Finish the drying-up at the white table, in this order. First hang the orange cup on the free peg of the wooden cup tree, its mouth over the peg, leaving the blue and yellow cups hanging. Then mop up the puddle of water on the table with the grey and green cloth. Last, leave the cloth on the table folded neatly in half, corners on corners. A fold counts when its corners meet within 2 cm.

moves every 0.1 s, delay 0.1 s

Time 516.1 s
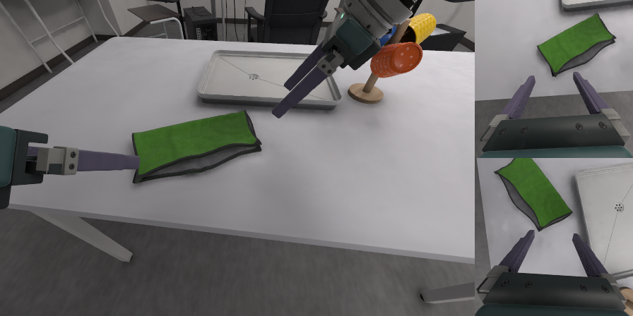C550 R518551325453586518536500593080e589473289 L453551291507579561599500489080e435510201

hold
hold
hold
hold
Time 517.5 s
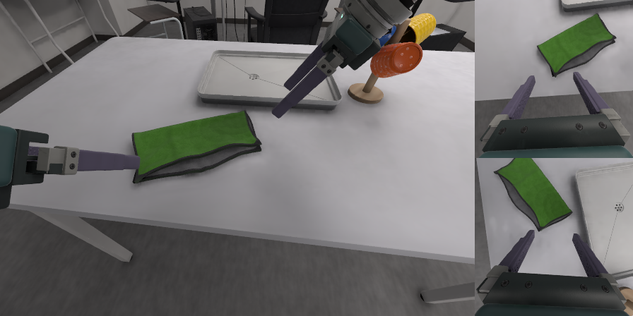C550 R518551325453586518536500593080e589473289 L453551291507579561599500489080e435510201

done
